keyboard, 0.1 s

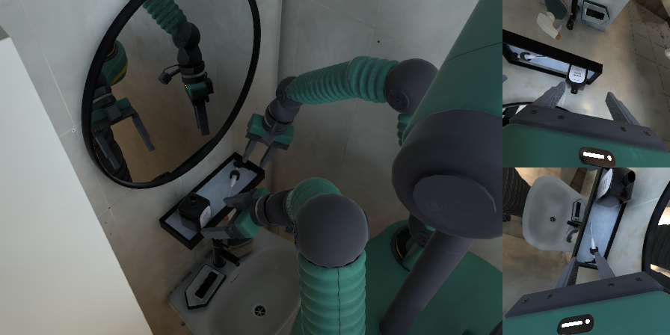R 11 921 782, -32 95 5, -94 -32 11, 38. L -75 903 587, -67 67 33, -48 -4 -88, 92. Base. Camera 2218, 0 77 63, 100 0 0

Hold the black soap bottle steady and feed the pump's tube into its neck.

R> a8 f11 w4 e1 L> a3 f13 w10 i2 q1 j3
